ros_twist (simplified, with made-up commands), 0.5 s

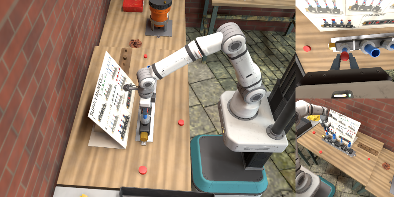R 584 119 170, 1 -1 -100, -5 -100 1, 26. Base. Camera 564 941 1276, 1 -63 -78, -100 -2 1

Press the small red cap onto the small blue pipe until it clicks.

twist: {linear: {x: 0.000, y: 0.001, z: -0.044}, angular: {x: 0.00, y: 0.00, z: 0.00}}
gripper: {position: 0.016}
cmd_vel: {linear: {x: 0.000, y: 0.000}, angular: {z: 0.000}}
